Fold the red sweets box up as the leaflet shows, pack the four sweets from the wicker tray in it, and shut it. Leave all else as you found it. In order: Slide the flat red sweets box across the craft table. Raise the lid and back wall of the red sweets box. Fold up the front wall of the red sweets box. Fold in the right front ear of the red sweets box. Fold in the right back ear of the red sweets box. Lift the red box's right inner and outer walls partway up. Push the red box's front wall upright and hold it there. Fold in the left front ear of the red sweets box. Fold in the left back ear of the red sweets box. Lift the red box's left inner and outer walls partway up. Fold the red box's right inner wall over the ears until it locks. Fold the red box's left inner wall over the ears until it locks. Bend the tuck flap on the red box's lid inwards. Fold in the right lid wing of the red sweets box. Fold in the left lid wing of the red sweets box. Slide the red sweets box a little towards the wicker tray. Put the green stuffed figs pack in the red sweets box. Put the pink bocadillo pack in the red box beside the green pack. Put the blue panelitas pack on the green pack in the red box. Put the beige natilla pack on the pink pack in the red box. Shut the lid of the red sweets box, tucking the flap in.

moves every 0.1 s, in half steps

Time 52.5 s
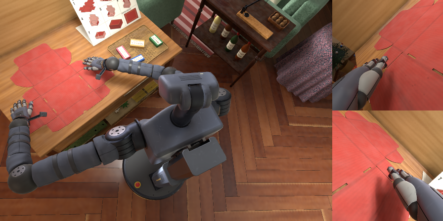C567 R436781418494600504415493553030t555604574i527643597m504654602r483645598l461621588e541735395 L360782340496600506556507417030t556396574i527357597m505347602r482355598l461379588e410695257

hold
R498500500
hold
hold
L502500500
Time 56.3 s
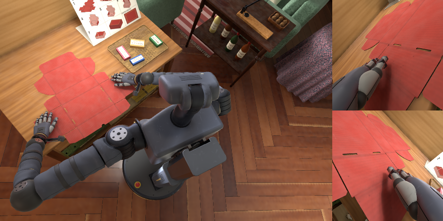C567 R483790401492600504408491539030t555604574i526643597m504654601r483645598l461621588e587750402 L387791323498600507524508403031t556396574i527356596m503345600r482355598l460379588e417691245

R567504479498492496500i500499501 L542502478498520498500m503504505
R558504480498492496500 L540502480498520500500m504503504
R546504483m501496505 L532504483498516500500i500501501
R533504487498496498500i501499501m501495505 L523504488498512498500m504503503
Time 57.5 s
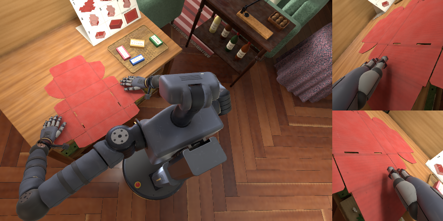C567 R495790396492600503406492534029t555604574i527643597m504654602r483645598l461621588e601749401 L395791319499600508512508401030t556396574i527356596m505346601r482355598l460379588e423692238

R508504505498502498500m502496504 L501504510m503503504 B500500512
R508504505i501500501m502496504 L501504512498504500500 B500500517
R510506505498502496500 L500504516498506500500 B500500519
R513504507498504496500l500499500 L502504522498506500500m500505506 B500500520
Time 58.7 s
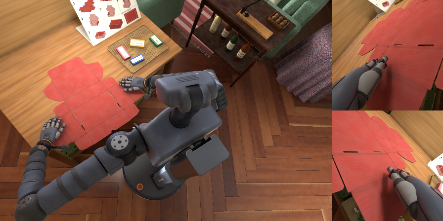C567 R495790396493600502406492533031t555604574i527645596m508655600r483645598l461620588e600747406 L395790317499600508512509401029t556396574i527357597m503348603r482355598l461380589e422693234

Rm498494506 L499506508m500504504l499497496
Ri500499501 Li500500499
Rm497495505 Li500499499m502503504
Rm497495506
R502504504m497494506 Lm503502503
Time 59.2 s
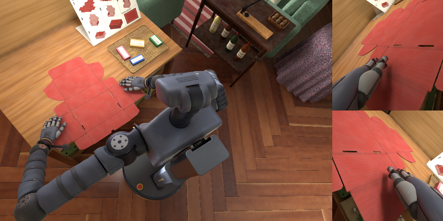C567 R495790396492600503406492533030t555604574i527644596m507653601r483645598l461620588e601747405 L396790318498600509511509401029t556396574i527357596m503348604r482355598l461380588e421693235

Rm496494506 Lm503502502
R500500502500500500500m496495505 L500500502500500500500m503502502
R500502504m496494506 L500502502498500500500m503502502
R501506508498502496500m498495506 L496506504496502498500
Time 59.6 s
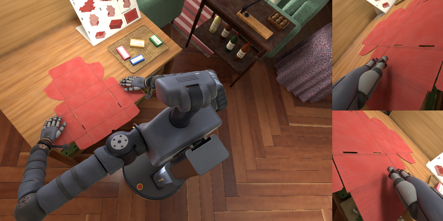C567 R495790396491600503406491533029t555604574i527644597m504652603r483645598l461620588e601747405 L396790319498600509512509401029t556396574i527357596m504348604r482355598l461380588e421693235

L496508504494502497500m502501501
R501508506m498496505 L498506502496502500500m502501501
Rm497497504
hold
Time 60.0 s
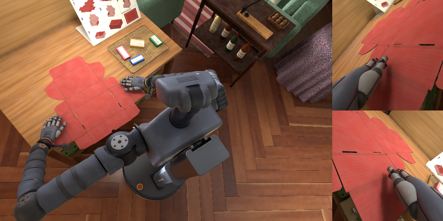C567 R495790396492600503406491533029t555604574i527644597m505653603r483645598l461621588e601747405 L395790319499600508511508401030t556396574i527356596m505347602r482355598l461380588e421693236

R500504504m497497503 Lm501502502
R497484510498498496500 L509480491498508498500
R492456517498494496500m498497503 L525446476498516498500
R488456537500486500500m500498502 L548448463502530500500m500500501
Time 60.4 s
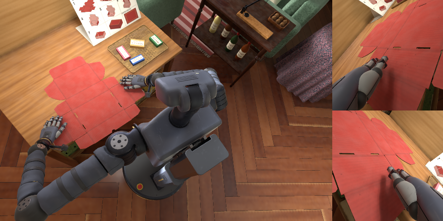C567 R495786398493600502405493531028t555604574i527644597m502651605r483645598l461621588e600745408 L398785317500600508505508400029t556396574i527357596m506348603r482355598l461379588e424692232

R486478559500476502500m502502498 L577480458504546498500m499499499
R486500575500470502500m502503497 L591502457506554497500m499499499
R486506581500470504500 L591510457506556497500
R486506581499470506500 L591510457508558497500m499499499
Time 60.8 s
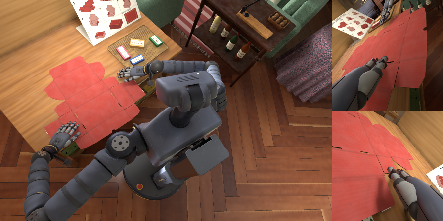C567 R492784413491600501401491511030t555604574i527644597m504653602r483645598l461621588e600736414 L416783307504599511469512406029t556396574i527357596m505347603r482355598l461379588e432692224

R486506577499472506500 L593510457508558497500
R479510564499476506500m500500499 L580524462506550497500
R471516545499478506500 L561542470504538496500
R467520529501482506500 L536546484502524496500
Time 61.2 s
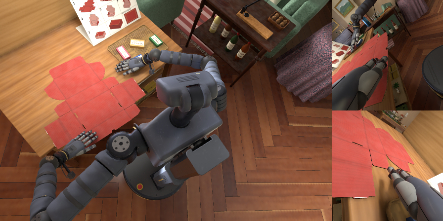C567 R488786425487599499401487495029t555604574i527644597m504653602r483645598l461621588e594732417 L431787300510599513440516422030t556396574i527357596m504346602r482355598l461379588e433693223

R468520517501486506500 L513538495
R471522511500490504500 L502530498
R471520509500490504500m500500501 L502528500m500500499
R461516506499492508500 L500520500
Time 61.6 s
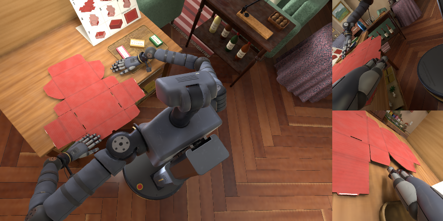C567 R480791429484599497403483483030t555604574i527644597m504654601r483645598l461621588e586735416 L435796298512598513435518426030t556396574i527357596m504346601r482355597l461379588e429695227

R448514501499496510500 Lm501500500
R440512496499500512500e451516489 L500502500
R440512494499500512500m500500499e451514487
R442512496499500512500 Lm500501501
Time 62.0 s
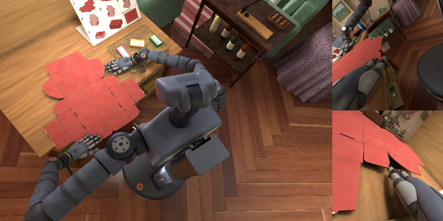C567 R468794429476597495405475482030t555604574i527644597m504653602r483645598l461621588e576739414 L435797298512598513435518426030t556396574i527357596m505346601r482355597l461379588e428695227

R442512496497500512500m500500499
R458508498499502510500 L500490500
Rm500500501 L500474500
Rm500499501 L502452504
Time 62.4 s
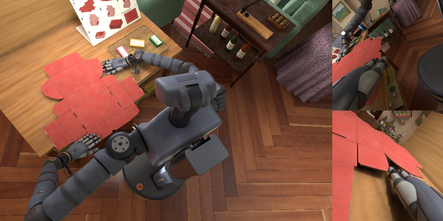C567 R459796429470595494406469483030t555604574i527644597m504653602r483645598l461621588e568742411 L434794298512598513435518426030t556396574i527357596m505347602r482355598l461379588e430695226

Rm500500501 L501438512500498498500
L498454542501496492500l500501500
L494486578504492484500
R498502500 L490508599506490479500
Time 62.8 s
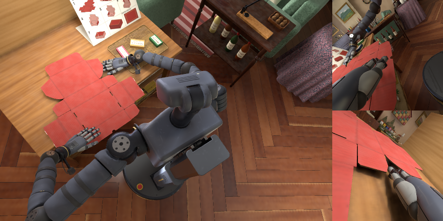C567 R460795429469595495406469483030t555604574i527643597m504654602r483645598l461621588e568742411 L435785305515598514437521425030t556396574i527357596m505347602r482355598l461380589e428694227

L490514599506490479500l499496495
L494512576506492484500
Rm500497503 L498508542503496492500l499496495
Rm500497502 L500504518502498496500
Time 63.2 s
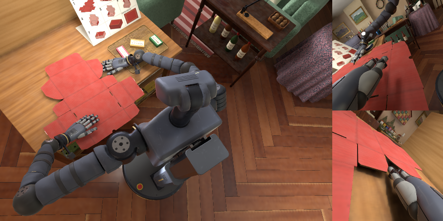C567 R459796429470595495406469483029t555604574i527643597m504653603r483645598l461621588e569742411 L433788324528594519446532422030t556396574i527357596m505347602r482355598l461379588e417697242

Rm500498501 L499504514502498496500
Rm501501498 L499504514
L500504516500498498500
L500504516500498498500
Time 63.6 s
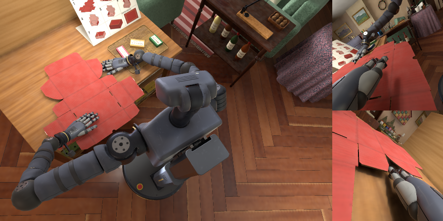C567 R459795429469595495406469483029t555604574i527643597m505653602r483645598l461621588e569742411 L433789327530593520448533422030t556396574i527357596m505347602r482355598l461380588e415698245

L498504516500498496500e495506514
L499504514502498496500e495510512
L498504516502498496500e497514506
L500506516500498496500e499516508
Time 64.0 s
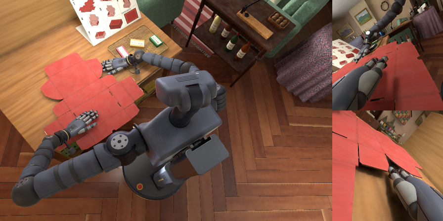C567 R459795429470595495406469483029t555604574i527643597m505653602r483645598l461621588e569742411 L433789330532592521450536421030t556396574i527357596m505347602r482355598l461380588e413699248

R500500500 L500510516500498496500e497518510
Rm499500501 L498524516e499528512
L499542512502498498500e501544512
Rm499501500 L499544506
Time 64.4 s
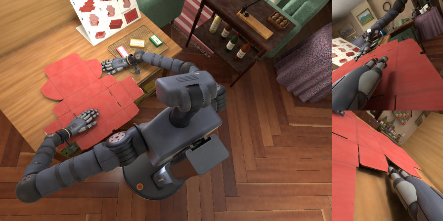C567 R459795429470595495406469483029t555604574i527643597m504653602r483645598l461621588e568742411 L433793333534592522451537421030t556396574i527357596m505347602r482355598l461379588e413706250

Rm500501499 L500534500l499498497
Rm500500499 L502522500
Rm500498501 Ll498501501
Rm501500499 L502512500492500497500l498504504
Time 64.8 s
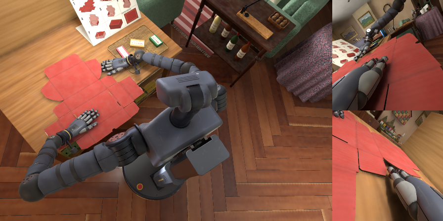C567 R459795429470595495406469483029t555604574i526643597m504653603r483645598l461621588e568742411 L432798334533591525451540422030t556396574i527357596m504345600r482352594l461375583e413709251

Rm501502498 Lm500502503r500504505l498504504
Lm500503504r500505506l498505504
Rl500499500 Ll497505504
Lr500506506l497503502
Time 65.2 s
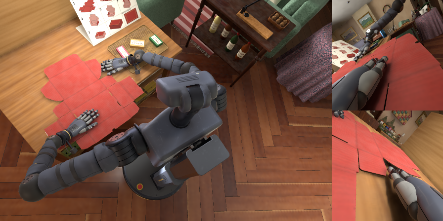C567 R459795429470595495406469483029t555604574i526643597m504653602r483645598l461621588e568742411 L432798334533591526450540423031t556396574i527356596m504345600r482353595l461375583e413709251

R498500502 L504512498r500506507l497505503
Rl499504495 Lr501506507l497502500
Rm501501498 Lr501506507
Lm502504504r502507508l498502500
